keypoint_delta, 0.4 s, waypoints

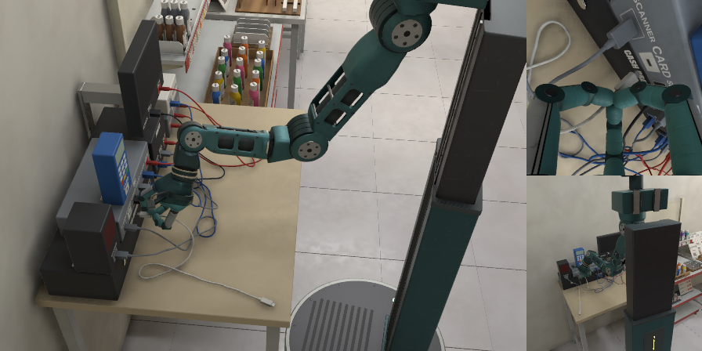R -255 1104 1015, -54 83 8, -30 -29 91, 0, tips 0 -9 138, 6 4 135, -7 4 138. Base. Camera 1220, 1 69 72, 100 -1 0

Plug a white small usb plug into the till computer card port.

R490500500503502496499499506t500515488i484491486m521488480
